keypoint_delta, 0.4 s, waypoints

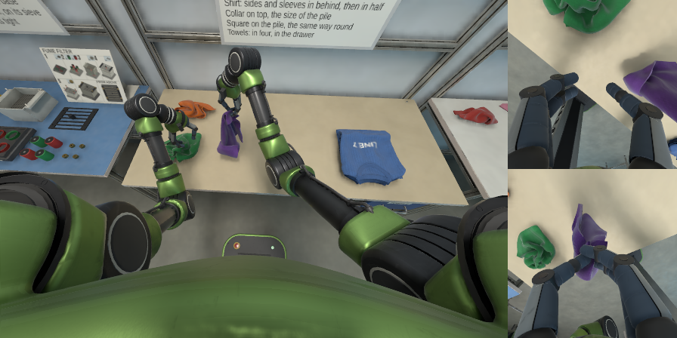R -91 526 539, 0 100 0, 90 0 -43, 0, tips 0 -10 141, 12 -8 142, -12 4 146. L -295 612 454, 0 100 0, 80 0 60, 41, tips 0 29 146, 12 -28 146, -12 -29 146. Base. Head 3 63. Camera 1645, 0 89 45, 100 0 0

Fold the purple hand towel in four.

R507507500501500501501500501t500522487i500485489m500475485 L500501501503500502496500496t500500500i500500500m500500500 B500500500
